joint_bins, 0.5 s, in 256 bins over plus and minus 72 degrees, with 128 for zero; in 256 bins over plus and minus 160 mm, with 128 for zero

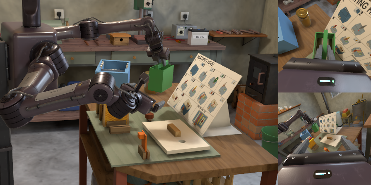R joints 116 134 -90 103 -66 59 -114, 323 -509 370, 76 63 -15, 56 -76 -35, 110. L joints 96 -3 -81 23 -75 -41 -37, 770 136 292, 54 38 -75, 58 -82 0, 15. Torso joints 811. Base. Camera -298 -1601 792, 45 84 -31, 89 -46 5

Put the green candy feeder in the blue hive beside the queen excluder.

128 128 128 127 128 128 127 255 132 178 132 193 120 141 120 0 128 128 128 128
